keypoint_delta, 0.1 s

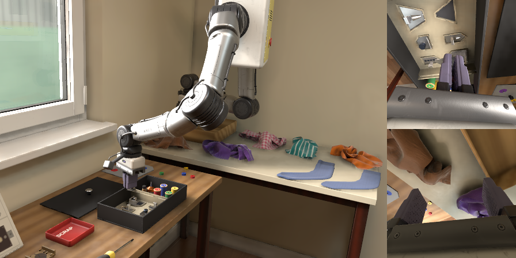R -3 440 1904, -1 100 0, 79 1 61, 94. L -185 532 1211, -1 100 0, -70 0 72, 5. Base. Camera 638, 2 26 97, 100 -6 0

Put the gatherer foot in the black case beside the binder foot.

R500500500 L486507478501500493498500506 B500500500
